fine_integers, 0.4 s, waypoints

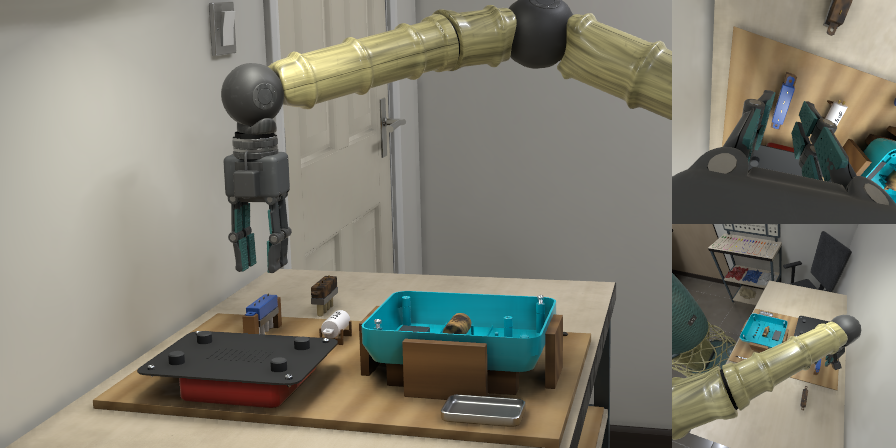R 893 -83 979, 0 0 -100, -100 6 0, 35. Base. Camera 394 1362 1339, 25 -95 -20, -97 -25 -4
89323,-8311,97854,-21548,22839,-27,3535,0,0,0

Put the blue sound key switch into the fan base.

89318,-7603,91554,-21541,22824,-27,3535,-1,10,3
